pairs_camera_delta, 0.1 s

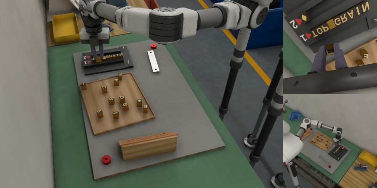R -179 -160 1176, 3 72 69, 100 -1 -3, 18. Base. Camera 772, -3 -73 -68

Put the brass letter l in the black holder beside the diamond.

position x=-7 y=-21 z=+23 rotation rx=+0.7 ry=+20.8 rz=+20.2 grip=-18 | base forward=+0 left=+0 turn_left=+0.0
